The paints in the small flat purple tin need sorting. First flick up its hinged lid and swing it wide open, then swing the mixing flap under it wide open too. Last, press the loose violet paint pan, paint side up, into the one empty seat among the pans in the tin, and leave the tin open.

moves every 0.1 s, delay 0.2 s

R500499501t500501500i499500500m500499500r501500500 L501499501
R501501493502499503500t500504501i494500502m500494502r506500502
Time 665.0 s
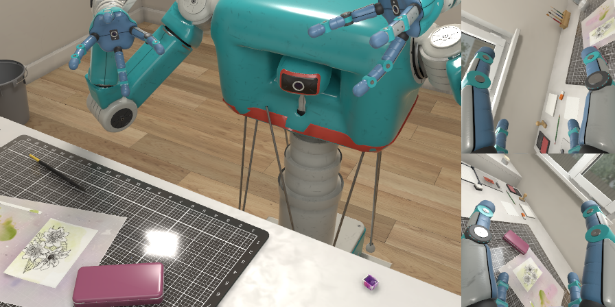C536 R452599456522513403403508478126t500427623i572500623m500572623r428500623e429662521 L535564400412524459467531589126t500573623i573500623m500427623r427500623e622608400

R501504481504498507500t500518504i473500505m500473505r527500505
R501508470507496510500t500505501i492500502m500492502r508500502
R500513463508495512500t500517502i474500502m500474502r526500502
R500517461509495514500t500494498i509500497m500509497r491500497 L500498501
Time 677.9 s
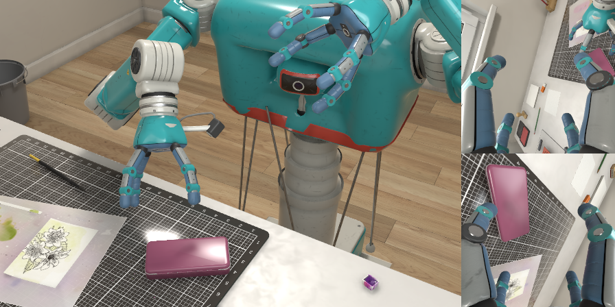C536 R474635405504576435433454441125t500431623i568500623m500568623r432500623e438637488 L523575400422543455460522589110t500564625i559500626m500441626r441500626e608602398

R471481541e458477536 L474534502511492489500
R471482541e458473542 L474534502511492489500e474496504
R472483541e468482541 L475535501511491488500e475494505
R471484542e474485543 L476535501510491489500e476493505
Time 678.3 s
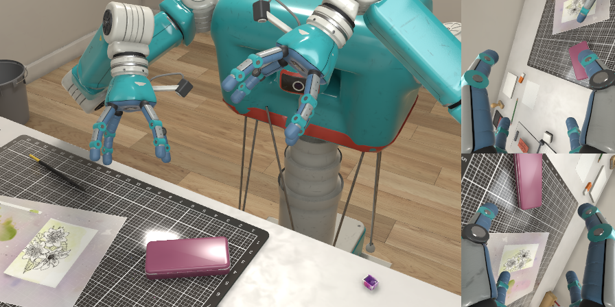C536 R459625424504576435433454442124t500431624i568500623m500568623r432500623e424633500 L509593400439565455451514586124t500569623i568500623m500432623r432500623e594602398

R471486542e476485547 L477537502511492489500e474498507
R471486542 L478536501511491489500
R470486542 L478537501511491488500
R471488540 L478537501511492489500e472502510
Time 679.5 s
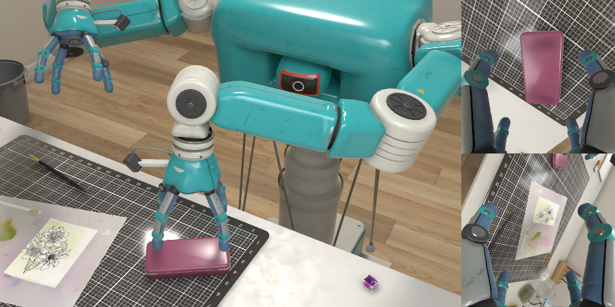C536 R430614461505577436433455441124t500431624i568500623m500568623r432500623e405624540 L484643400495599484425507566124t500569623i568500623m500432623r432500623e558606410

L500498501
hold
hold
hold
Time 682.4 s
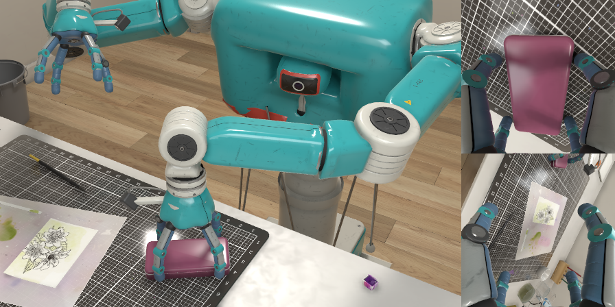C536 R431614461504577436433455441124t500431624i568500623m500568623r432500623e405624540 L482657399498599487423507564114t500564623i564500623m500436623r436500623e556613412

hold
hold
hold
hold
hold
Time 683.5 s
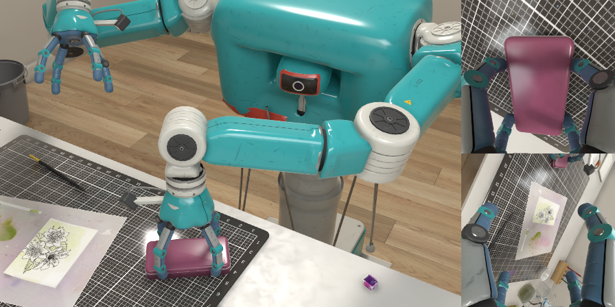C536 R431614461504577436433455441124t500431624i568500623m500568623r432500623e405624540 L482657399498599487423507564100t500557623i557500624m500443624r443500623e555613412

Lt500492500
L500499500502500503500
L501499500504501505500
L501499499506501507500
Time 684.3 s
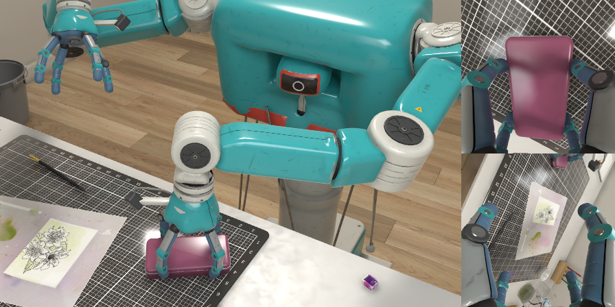C536 R431614461504577436433455441124t500431624i568500623m500568623r432500623e405624540 L482657399488599496424494565095t500555624i555500624m500447624r445500624e560615409

hold
L501500500501500501500
Lt500492500i489501500m500508500r511501500
Li489502500r511502500
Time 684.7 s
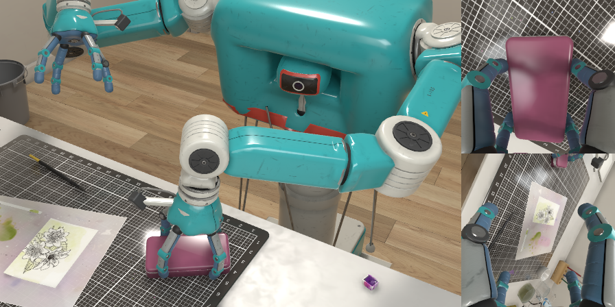C536 R431614461504577436433455441124t500431624i568500623m500568623r432500623e405624540 L482657399484599499425488565095t500555624i555500624m500447624r445500624e562616408

L500500501t500494500i491502500m500506500r510502500
Lt500496500i495502500m500503500r507502500
Lt500497500i497502500m500501501r504502500
Lt500498500i498502500m500500501r503502500
Li499502500m500499501r502502501
Lt500499500i499502500m500498500r502502500
Li500502500m500497500r502502500
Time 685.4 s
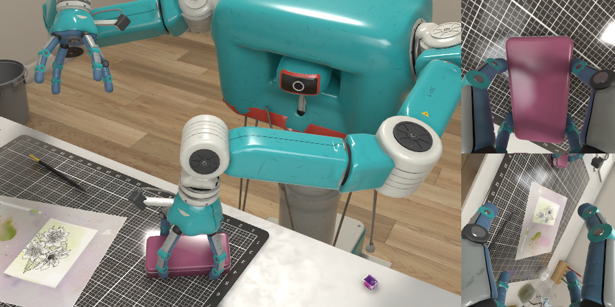C536 R431614461504577436433455441124t500431624i568500623m500568623r432500623e405624540 L482657399484599500425488565096t500556623i555500624m500446624r444500624e563616408

L501499500502500501500i500502500r501502500
L501498499505500501500i500502500r501502500
L501498499508500501500i499501500r501502500
L500497499510500501500i499501500r501502500
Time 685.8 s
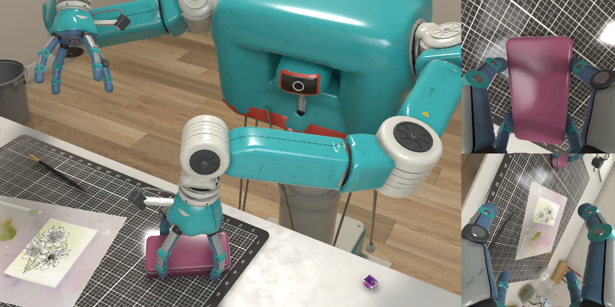C536 R431614461504577436433455441124t500431624i568500623m500568623r432500623e405624540 L482657399483599500425487565098t500556623i557500624m500445624r444500624e563616408

L501497499511500500500i499501500r501501500
L501497498512500501500i499501500
L501498499508500501500t500497500i496501500m500503500r503500500
Li497501500
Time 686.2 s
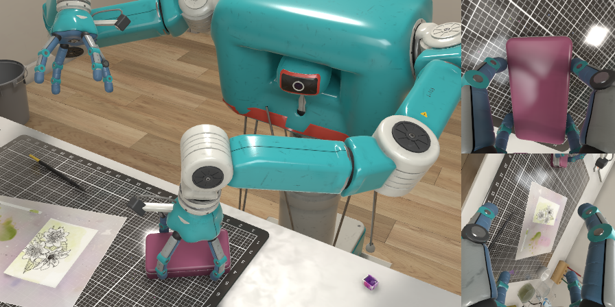C536 R431614461504577436433455441124t500431624i568500623m500568623r432500623e405624540 L482655399482597515426477563099t500556623i557500624m500444623r444500624e562616409

Li497501500
Li497501500
L500499501499500500500i498501500
L500496498494500500500t500499500i499500500m500501500r501500500
L500492495488500499500t500501500i501500500m500499500r499500500
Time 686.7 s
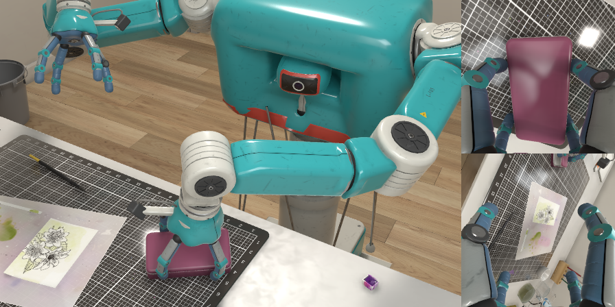C536 R431614461504577436433455441124t500431624i568500623m500568623r432500623e405624540 L483655398481596519426473562097t500555623i556500623m500445623r446500623e561616409

L501487494483500499500t500502500i502500500m500497500r498500500
L501484494481500499500t500504500i504500500m500496500r496500500
L501483494481500499500t500505500i505500500m500495500r495500500
L501482493482500499500i503500500
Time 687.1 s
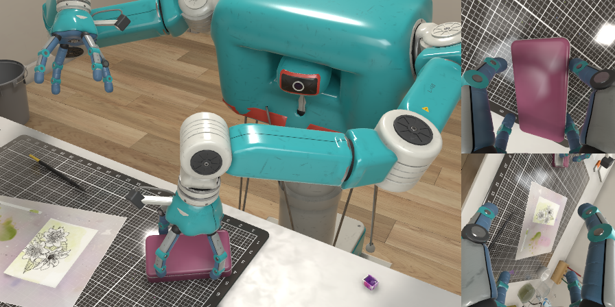C536 R431614461504577436433455441124t500431624i568500623m500568623r432500623e405624540 L483652396483599501426487565100t500557623i557500623m500443623r445500623e562614408

L501482492483500499500
L501482490484500499500
L501483488485500499500r499500500
L501484486487500500500
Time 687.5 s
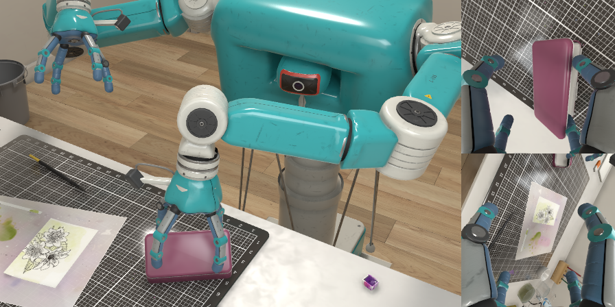C536 R431614461504577436433455441124t500431624i568500623m500568623r432500623e405624540 L483645392485596475425506566108t500561623i561500623m500440623r441500623e562607408

L501486483490500500500
L502490481492500499500t500498500m500501500
L502494480494500499500t500499500i499500500
L501498481495500500500t500497500i497500500m500503500r502500500
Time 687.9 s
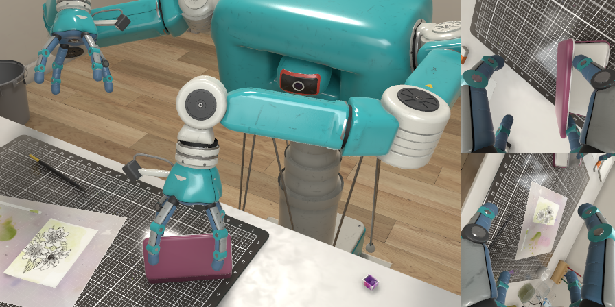C536 R431614461504577436433455441124t500431624i568500623m500568623r432500623e405624540 L484639384487590459425518564108t500561623i561500623m500439623r440500624e563603408

L501502481495500500500t500493501i490500501m500510501r510500501
L502506482495500500500t500497500i498500500m500503500r502500500
L502509484495500500500t500494501i491500501m500510501r509500501
L501510487496501500500t500485500i478500499m500522499r522500499
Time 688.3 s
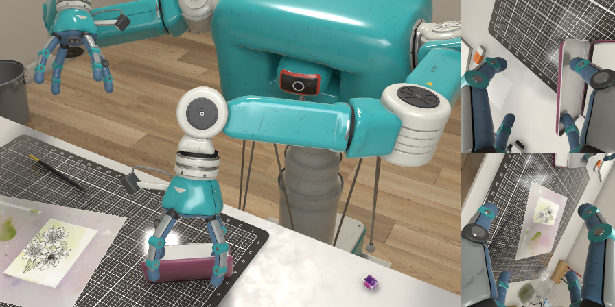C536 R431614461504577436433455441124t500431624i568500623m500568623r432500623e405624540 L484639376488587452426524562098t500556624i555500624m500445624r445500624e563602408

L501506493t500499500i496500500m500503500r504500500
L500501498499500500500t500507499i509500499m500490499r491500499
Lt500510499
Lm500491499
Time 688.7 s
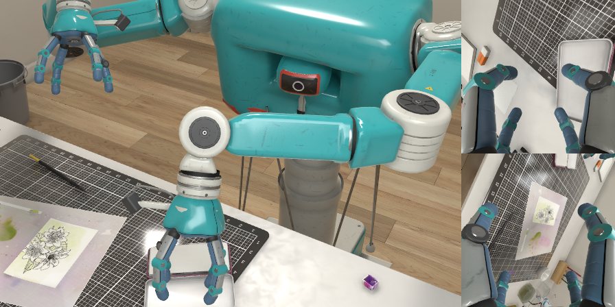C536 R431614461504577436433455441124t500431624i568500623m500568623r432500623e405624540 L485642371487584448426527562080t500549624i544500624m500456624r456500624e563604407

hold
hold
hold
L501499502
hold
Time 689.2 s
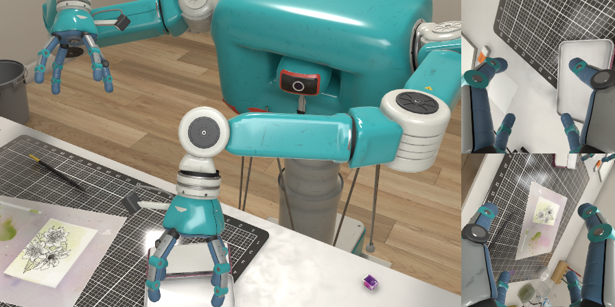C536 R431614461504577436433455441124t500431624i568500623m500568623r432500623e405624540 L485642371488584448426527561099t500557623i556500623m500444623r444500623e563604407

hold
L501498500
hold
Lt500501500i502500500m500499500r497500500
Lt500505501i512500499m500495501r488500499
Lt500511501i523500495m500489501r478500495
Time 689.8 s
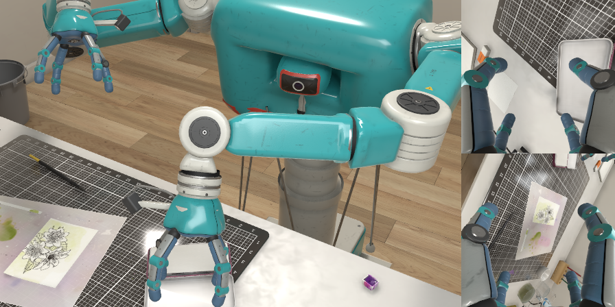C536 R431614461504577436433455441124t500431624i568500623m500568623r432500623e405624540 L485642371488584448426527561100t500557623i557500623m500444623r444500623e564604407

Lt500513500i531500490m500487500r468500488
Lt500510499i527500487m500489499r473500488
Li518500489m500494499r482500489
Lt500502500r492500494
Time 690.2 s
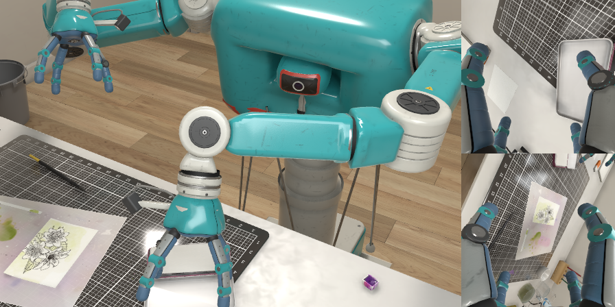C536 R431614461504577436433455441124t500431624i568500623m500568623r432500623e405624540 L485642371488584448426527561125t500569624i584500617m500431624r417500617e564604407

hold
hold
L500497505501503499500t500490500m500509500
L499496509503505498500t500488500m500513500
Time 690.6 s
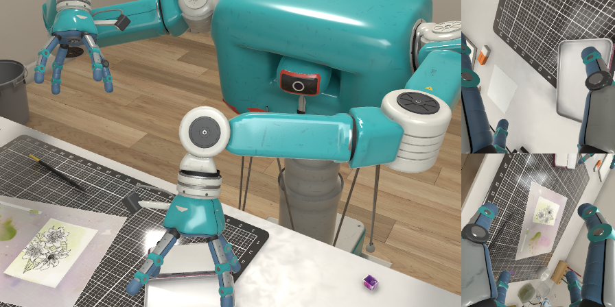C536 R431614461504577436433455441124t500431624i568500623m500568623r432500623e405624540 L485642371488584448426527561126t500573623i596500609m500427623r404500609e564604407

L499496512505507497500t500489500m500512500
L499497514506509496500t500492500m500511500
L499498515506510495500t500494500m500511500
L499499516506509496500t500495500m500511500
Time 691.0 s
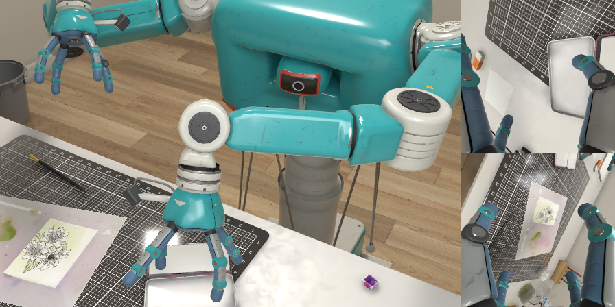C536 R431614461504577436433455441124t500431624i568500623m500568623r432500623e405624540 L484642375487587453432526569107t500560624i596500609m500440623r404500609e563603407

L499500516506509496500t500495500m500511500
L499501515506509496500t500493500m500512500
L498500514506509495500t500492500m500512500
L499500514506509495500t500492500m500512500
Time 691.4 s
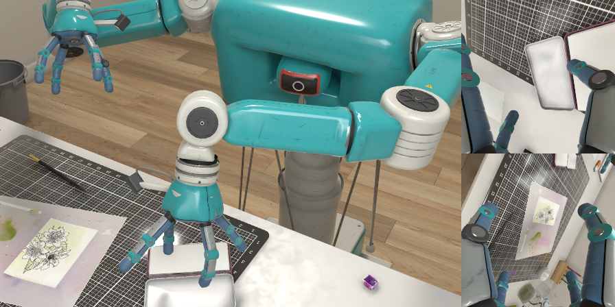C536 R431614461504577436433455441124t500431624i568500623m500568623r432500623e405624540 L483642381486592464444523580086t500553624i596500609m500453623r404500609e563603408

L499501515507509496500t500492500m500512500
L499502515507509496500t500493500m500512500
L499502515506509496500t500489500m500513500
L499502515506509496500t500488500m500513500
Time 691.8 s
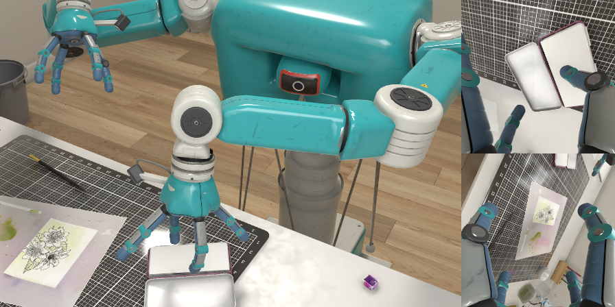C536 R431614461504577436433455441124t500431624i568500623m500568623r432500623e405624540 L482643388488596475457518588062t500543624i596500609m500467624r404500609e561603409

L499502514506509496500t500487499m500513499
L498503514506509495500t500486499m500513499
L498503515506510495500t500487500m500506500
L499503515506509496500t500488500m500505500
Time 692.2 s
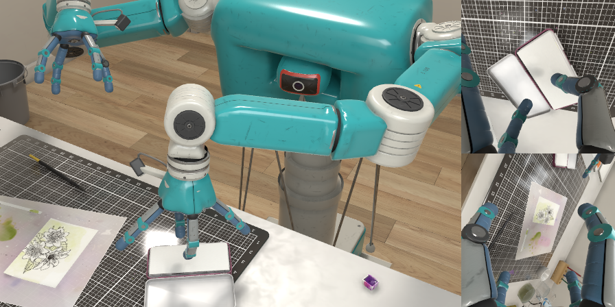C536 R431614461504577436433455441124t500431624i568500623m500568623r432500623e405624540 L482645394492598485471512595033t500529623i596500609m500482623r404500609e558604410

L499503514506509496500t500490500m500502500
L499504513506509496500t500492496i499500501m500515493r501500501
L498503512505508497500t500497500i500500499m500502500r499500500
L500502508504505497500t500493497i499500500m500510495r501500501
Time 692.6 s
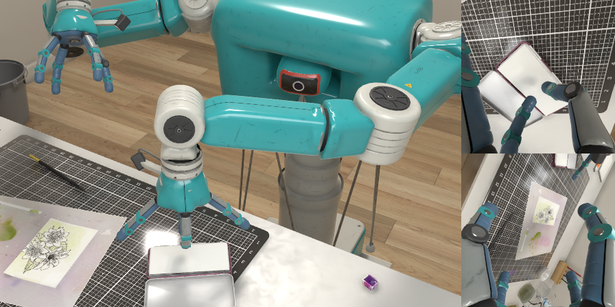C536 R431614461504577436433455441124t500431624i568500623m500568623r432500623e405624540 L481647400497600495485505599012t500514623i596500609m500488623r404500609e554605413

L500501505502503498500t500485492i497500502m500518487r503500503
Lt500499500i502500498m500499500r500500499
Lt500504503i503500497m500491505r498500498
Li504500497
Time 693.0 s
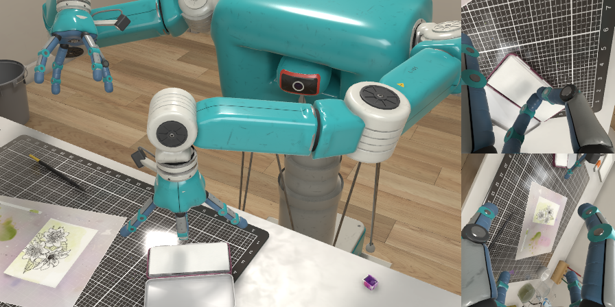C536 R431614461504577436433455441124t500431624i568500623m500568623r432500623e405624540 L480649403500600500492500600000t500507620i591500613m500498618r406500611e552605415

hold
hold
L503503500i503500497m500499500
L505507499
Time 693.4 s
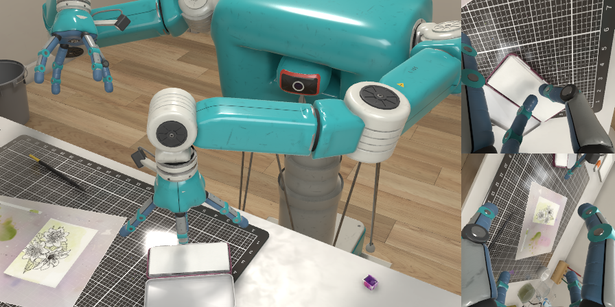C536 R431614461504577436433455441124t500431624i568500623m500568623r432500623e405624540 L480649403500600500492500600007t500511623i593500611m500490623r404500609e552605415

L504509499i503500497
L502507500i502500498
L501504501
hold
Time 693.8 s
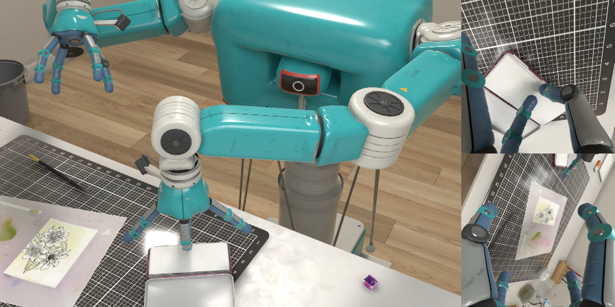C536 R431614461504577436433455441124t500431624i568500623m500568623r432500623e405624540 L482652402500600500492500600008t500511623i593500611m500489623r404500608e553607414

L500499501i502500498
hold
L500499501i502500498
L501501501i502500498
L501503501i504500496
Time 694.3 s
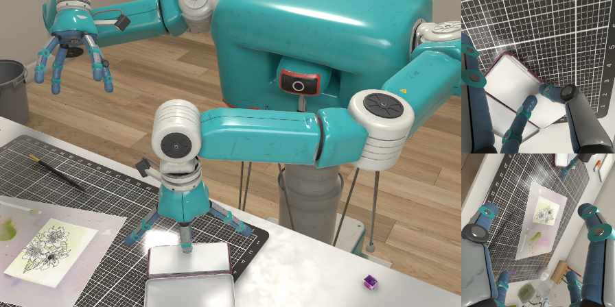C536 R431614461504577436433455441124t500431624i568500623m500568623r432500623e405624540 L482653403500600500492500600008t500511623i592500612m500489623r404500608e553608414

L500504500
L500504500
L501498501
hold
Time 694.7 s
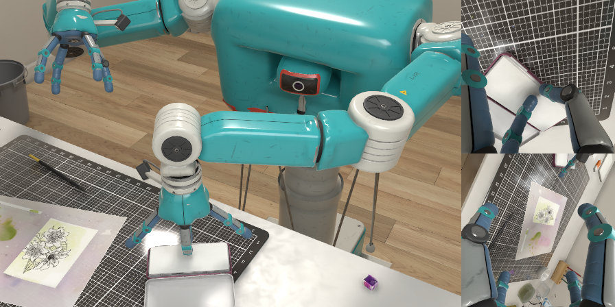C536 R431614461504577436433455441124t500431624i568500623m500568623r432500623e405624540 L482655402500600500492500600007t500511623i592500612m500490622r404500608e553609414

hold
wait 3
L499499501501500500500
Lt500503500m500496500
L500499499
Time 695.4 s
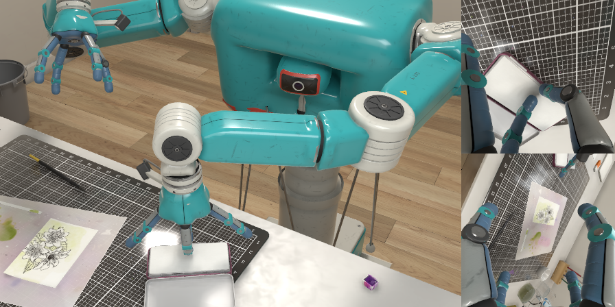C536 R431614461504577436433455441124t500431624i568500623m500568623r432500623e405624540 L482654403500600500492500600008t500511623i592500612m500490623r404500608e553609413

L500499497t500504500m500494501
L500499497t500504500m500493501
L501499497t500504500m500492501
L501499497t500504500m500490501
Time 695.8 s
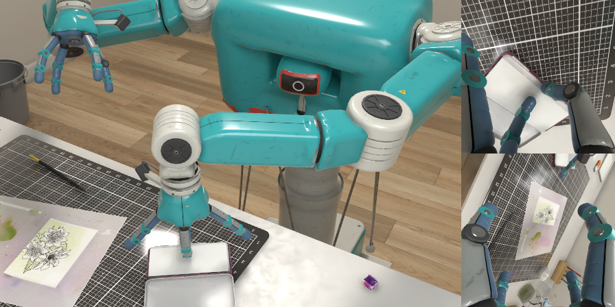C536 R431614461504577436433455441124t500431624i568500623m500568623r432500623e405624540 L481655402500600501492499600015t500515623i592500612m500486623r404500608e553609414

L501499497t500504500m500490501
L500499497t500505500m500489501
L501499497t500505500m500490500
L501499497t500505500m500490500
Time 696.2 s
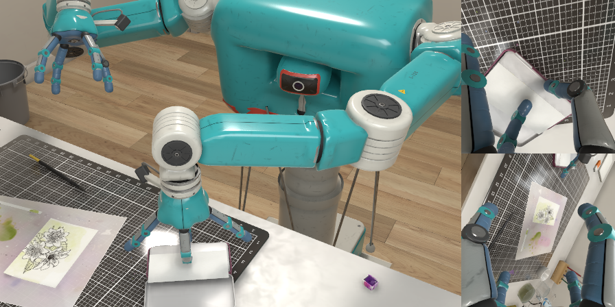C536 R431614461504577436433455441124t500431624i568500623m500568623r432500623e405624540 L482654400500600501492499600028t500520623i592500612m500478623r404500608e553608414

L501500497t500505500m500490500
L500499497t500505500m500491500
L500499497t500507500m500490500
L501499497t500505500
